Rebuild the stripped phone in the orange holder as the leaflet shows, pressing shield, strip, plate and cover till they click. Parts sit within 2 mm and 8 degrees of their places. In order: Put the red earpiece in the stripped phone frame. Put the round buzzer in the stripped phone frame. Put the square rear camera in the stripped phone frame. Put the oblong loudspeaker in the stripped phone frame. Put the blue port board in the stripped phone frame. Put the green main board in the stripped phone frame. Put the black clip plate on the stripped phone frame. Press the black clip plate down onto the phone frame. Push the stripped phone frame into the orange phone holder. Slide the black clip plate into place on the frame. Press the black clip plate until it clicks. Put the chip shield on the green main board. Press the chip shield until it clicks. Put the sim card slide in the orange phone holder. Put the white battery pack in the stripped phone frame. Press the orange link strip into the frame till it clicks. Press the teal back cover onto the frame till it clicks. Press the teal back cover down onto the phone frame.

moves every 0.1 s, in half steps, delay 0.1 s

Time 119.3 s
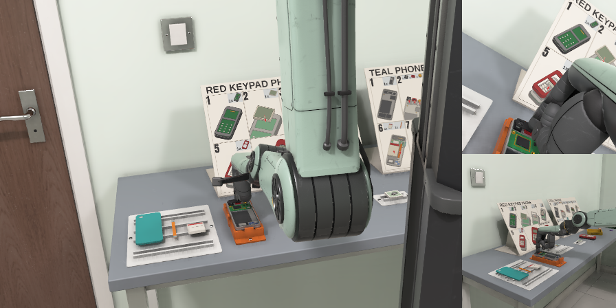C522 R497629499485592537491461592000t527553596i523560650m507553590r487548580e521564369

R499502499500502500500i500497499
R500502497500504500500
hold
hold
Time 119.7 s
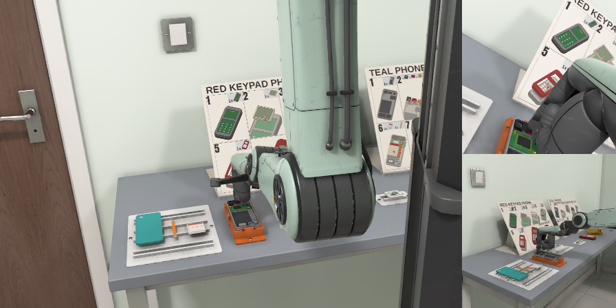C522 R497629499486591538493461592000t527553596i523557649m507553590r487548580e522564368

R501504499
R500504500
R497504500
hold
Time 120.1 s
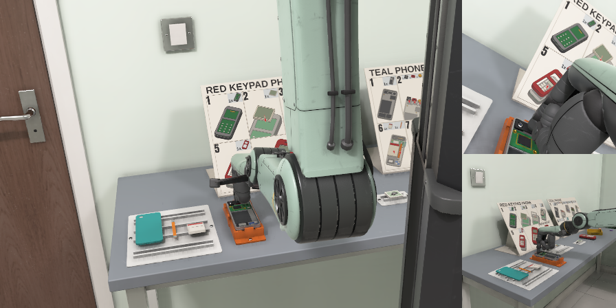C522 R497629499486591538494461592000t527553596i523558649m507553590r487548580e522563368

R500502500
R500494500
R503486500497500500500
R504484502493500501500
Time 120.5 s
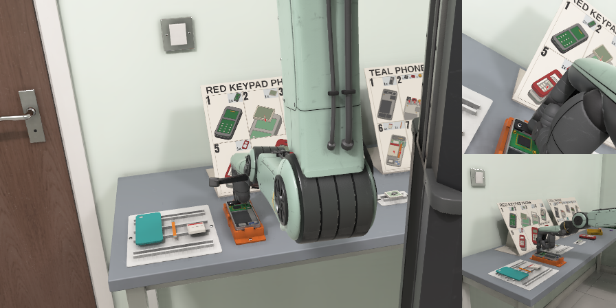C522 R497628498486592538494461592000t527553596i523557649m507553590r487548580e522563368

R507488502486500502500i500501500
R510490502480498502500
R511490503476496503500
R514492503472496505500
